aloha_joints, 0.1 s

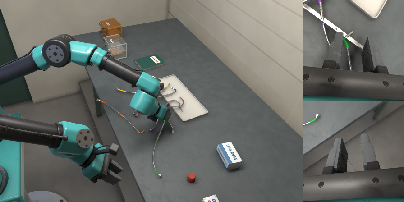R joints 12 3 119 102 -24 64, 499 -412 200, 63 -31 -71, -35 -93 10, 26. L joints -26 64 57 116 -52 93, 789 -97 73, 63 23 -74, 52 -84 17, 34. Camera 429 -876 953, 26 68 -69, 95 -32 4
[-0.461, 1.112, 1.004, 2.029, -0.900, 1.632, 0.36, 0.215, 0.061, 2.077, 1.779, -0.414, 1.110, 0.28]

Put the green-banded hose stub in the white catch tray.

[-0.406, 1.143, 0.877, 2.304, -0.949, 1.178, 0.36, 0.215, 0.061, 2.077, 1.779, -0.414, 1.110, 0.28]
